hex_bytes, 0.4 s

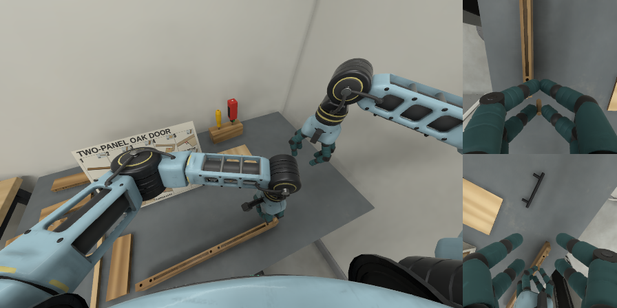R 228 366 296, 0 100 0, 78 0 -62, 38, tips 19 -28 131, 19 27 131, -19 27 131, -19 -28 131. L 111 508 174, 0 100 0, -40 0 92, 0, tips 19 6 130, 19 -7 130, -19 -11 131, -19 9 131. Base. Camera 667, 0 78 63, 100 0 0

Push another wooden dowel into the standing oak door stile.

800800800800800800A698008008008008008008008008008008008008416F9A1D7DD81281CFFF800800800800800800800800800800800800800800800
